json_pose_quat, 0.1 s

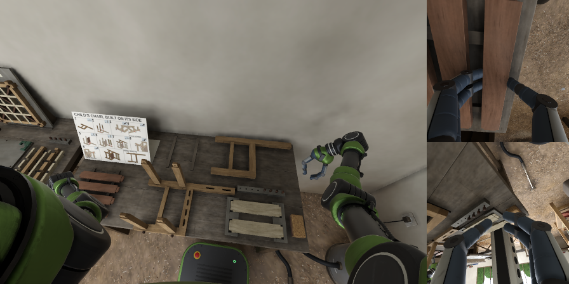R 535 -402 964, -47 23 -86, -53 -85 6, 18, tips 0 -18 146, 12 17 146, -12 17 146. L 238 686 826, 0 0 -100, -100 -2 0, 36, tips 0 22 144, 12 -31 146, -12 -31 146. Base. Head 8 55. Camera 106 11 1770, 56 8 -82, 14 -99 0
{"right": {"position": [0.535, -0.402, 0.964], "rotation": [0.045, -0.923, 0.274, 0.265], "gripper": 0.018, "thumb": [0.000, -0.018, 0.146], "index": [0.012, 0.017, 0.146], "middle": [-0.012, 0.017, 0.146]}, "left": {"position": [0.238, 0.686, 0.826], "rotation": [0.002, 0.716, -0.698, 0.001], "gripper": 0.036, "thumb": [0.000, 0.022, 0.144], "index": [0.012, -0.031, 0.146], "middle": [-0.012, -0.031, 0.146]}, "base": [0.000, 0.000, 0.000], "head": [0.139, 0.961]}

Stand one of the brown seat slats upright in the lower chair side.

{"right": {"middle": [-0.012, 0.016, 0.146]}, "left": {"gripper": 0.021, "thumb": [0.000, -0.005, 0.132], "index": [0.012, -0.006, 0.139], "middle": [-0.012, -0.005, 0.139]}}
